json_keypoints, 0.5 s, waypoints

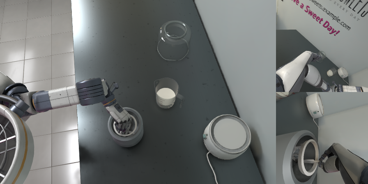R 228 -447 1064, -58 -25 -78, 21 -97 15, 0, tips 15 40 124, 17 55 126, 6 45 62, -10 43 56, -22 42 51. L 393 83 1483, -8 -92 -38, -99 4 13, 96, tips 15 12 123, 21 -106 124, 4 -106 125, -13 -107 122, -28 -104 102. Camera 45 -730 2080, 34 29 -89, 58 -81 -5
{"right": {"points": [297.8, -417.1, 1157.3, 225.9, -437.0, 1062.8, 230.1, -456.3, 1065.8], "thumb": [15.3, 40.3, 124.2], "index": [16.5, 54.7, 125.5], "middle": [6.4, 44.9, 62.4], "ring": [-9.9, 43.0, 56.1], "little": [-21.8, 41.6, 50.7]}, "left": {"points": [403.3, 193.6, 1528.1, 335.8, 85.1, 1490.2, 450.7, 80.9, 1474.9], "thumb": [15.0, 12.0, 123.1], "index": [21.1, -105.6, 124.2], "middle": [4.0, -106.2, 125.3], "ring": [-12.6, -106.9, 121.5], "little": [-28.1, -104.4, 102.2]}}

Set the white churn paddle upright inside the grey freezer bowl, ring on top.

{"right": {"points": [297.6, -417.2, 1151.3, 225.7, -437.0, 1056.7, 229.9, -456.3, 1059.7], "thumb": [19.4, 67.1, 111.5], "index": [21.4, 28.4, 111.9], "middle": [6.3, 44.9, 62.2], "ring": [-10.1, 42.5, 55.9], "little": [-21.3, 41.4, 50.7]}, "left": {"points": [403.3, 193.7, 1527.9, 335.7, 85.1, 1490.1, 450.6, 81.0, 1474.8]}}
